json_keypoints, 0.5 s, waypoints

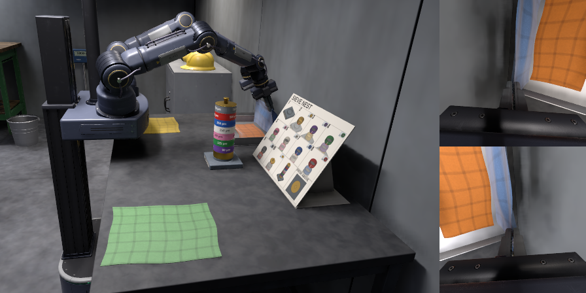R 732 -21 152, 43 0 -90, 90 0 43, 2. L 732 163 153, 43 0 -90, -90 0 -43, 2. Base. Camera 147 -1441 552, 22 90 -37, 97 -22 5
{"right": {"points": [680.0, -21.3, 260.5, 721.9, -21.3, 147.5, 742.2, -21.2, 157.3]}, "left": {"points": [680.1, 163.4, 260.8, 722.1, 163.5, 147.8, 742.2, 163.5, 157.5]}, "base": [0.0, 0.0, 0.000]}

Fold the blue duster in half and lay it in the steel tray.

{"right": {"points": [679.3, -22.7, 261.5, 722.4, -22.8, 149.1, 740.4, -22.7, 157.8]}, "left": {"points": [679.7, 163.1, 261.0, 722.9, 163.3, 148.6, 740.9, 163.3, 157.2]}, "base": [-0.1, -0.1, 0.000]}
